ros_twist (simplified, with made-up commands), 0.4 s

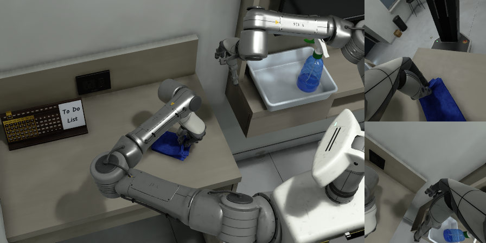R 620 59 305, 0 0 -100, 100 0 0, 104, tips 9 -10 133, 25 112 135, 7 113 135, -11 113 131. L 551 202 44, 14 19 -97, 58 78 23, 0, tips 16 -38 135, 19 -52 135, 7 -47 71, -11 -45 63. Camera -442 616 1613, 55 -22 -80, -31 -95 5

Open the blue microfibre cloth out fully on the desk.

right_twist: {linear: {x: 0.000, y: 0.000, z: 0.000}, angular: {x: 0.00, y: 0.00, z: 0.00}}
right_gripper: {position: 0.104}
right_thumb: {thumb_x: 0.000, thumb_y: 0.000, thumb_z: 0.000}
right_index: {index_x: 0.000, index_y: 0.000, index_z: 0.000}
right_middle: {middle_x: 0.000, middle_y: 0.000, middle_z: 0.000}
right_ring: {ring_x: 0.000, ring_y: 0.000, ring_z: 0.000}
left_twist: {linear: {x: 0.000, y: 0.001, z: 0.007}, angular: {x: 0.00, y: 0.00, z: 0.00}}
left_gripper: {position: 0.000}
left_thumb: {thumb_x: -0.003, thumb_y: 0.000, thumb_z: 0.000}
left_index: {index_x: 0.000, index_y: 0.000, index_z: 0.000}
left_middle: {middle_x: 0.000, middle_y: -0.003, middle_z: -0.007}
left_ring: {ring_x: 0.000, ring_y: -0.001, ring_z: -0.005}
